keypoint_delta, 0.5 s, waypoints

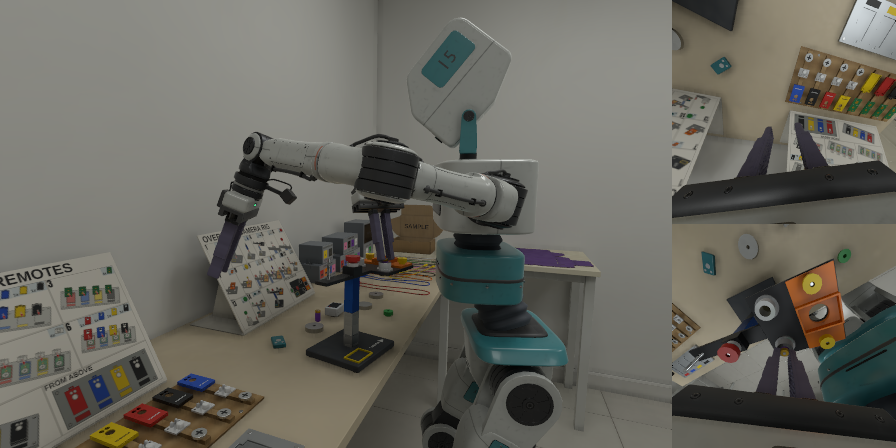R 124 199 975, 12 93 -34, 92 3 40, 15. L -243 190 802, -37 93 2, -4 0 -100, 40. Base. Camera 429, 0 12 99, 100 0 0

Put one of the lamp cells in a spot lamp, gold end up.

R500501500486500494515501506 B500500500
